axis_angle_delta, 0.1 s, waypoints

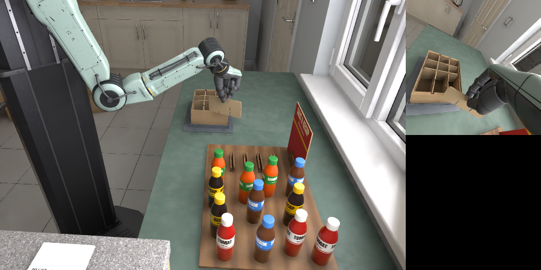R 262 524 956, -2 7 -100, -19 98 8, 0, tips 19 45 148, 31 62 150, 8 63 149, -14 51 67. Base. Camera 944 -266 1467, -59 58 -55, 70 72 1

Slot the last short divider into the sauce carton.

position: -5.2 1.4 1.1; rotation: 0.00 0.06 1.00 13.1; thumb: 0.1 1.0 -0.3; index: -0.2 -0.5 -0.2; middle: 0.0 -0.6 -0.2; ring: 0.0 0.0 0.0
base: 0.1 0.0 0.0
